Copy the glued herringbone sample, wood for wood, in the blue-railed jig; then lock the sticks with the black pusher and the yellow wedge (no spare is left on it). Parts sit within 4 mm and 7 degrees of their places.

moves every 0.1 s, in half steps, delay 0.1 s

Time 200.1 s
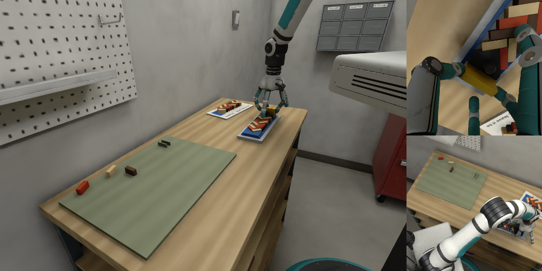C527 R575585481500600500434500575055t500464647i590470644m522532647r481526645l410471644e601440425

R502500499t500501500m499498500
Rt500499500m500501500
R501500498r499501500
Rm501501500
Rt500499500r499502500
Rt500497500m502502500r498503500
Rt500492500i507498496m504505500r495507501l492498496
R502496499t500491500i515495491m505506500r494509501l487496493
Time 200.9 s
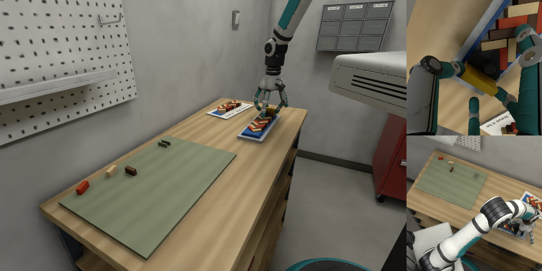C527 R575585481500600500434500575060t500462647i590470644m523534647r479528645l410471644e601441425

R504492499i516495490m504504500r495508501l487496492
R504486499i514496490m502501500l488496491
R502472499i509497493m500499500l489496492
R503458497r499501500
R503442495i503499498l495498496
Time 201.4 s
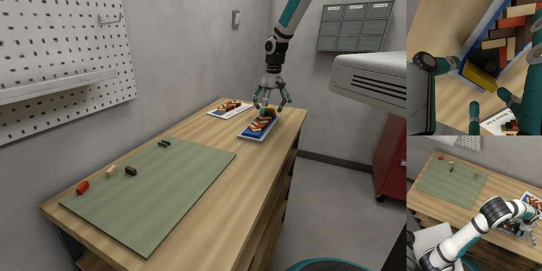C527 R575582481500600500434500575078t500453647i610464632m528539647r473537647l392465633e601439424

R506432491
R509426484
R513426476i501500499
R515432469
R517442467i502499498
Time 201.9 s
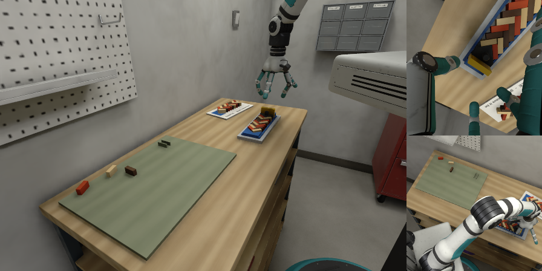C527 R577564478500600501434500575078t500453647i611464631m528538647r473538647l387463629e606427415

R514458471
R512472478
R508484488i501500499
hold
hold
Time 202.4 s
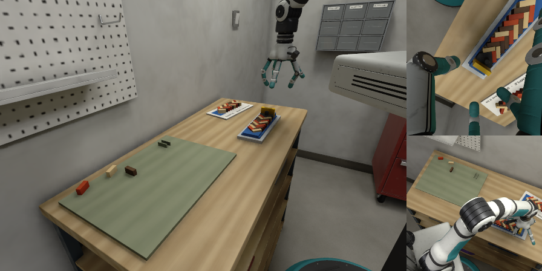C527 R580554472500600500434500575078t500453647i613463629m528538647r473538647l387463629e609419406

hold
hold
Ri502499498
hold
hold
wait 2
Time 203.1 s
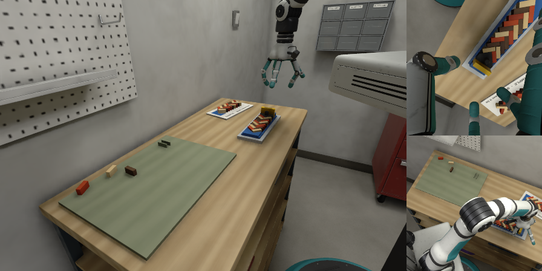C527 R580554472500600500434500575078t500453647i613463629m528538647r473538647l387463629e609419406

hold
hold
hold
hold
hold
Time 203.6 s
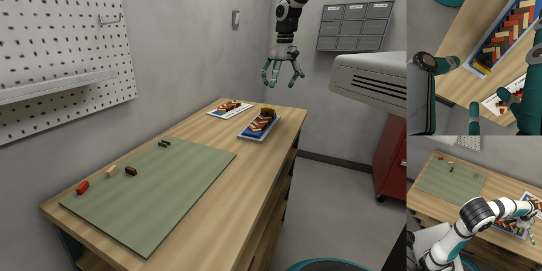C527 R580554472500600500434500575078t500453647i613463629m528538647r473538647l387463629e609419406

done
